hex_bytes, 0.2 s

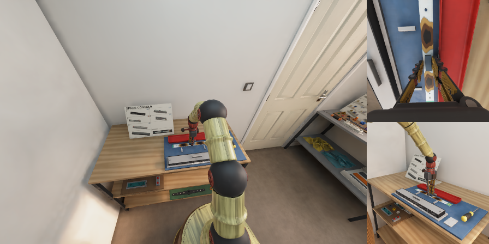R 76 860 675, 0 100 -1, -14 1 99, 26. Camera 901, 0 67 74, 100 0 0

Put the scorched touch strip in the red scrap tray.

800804820800800800CE2
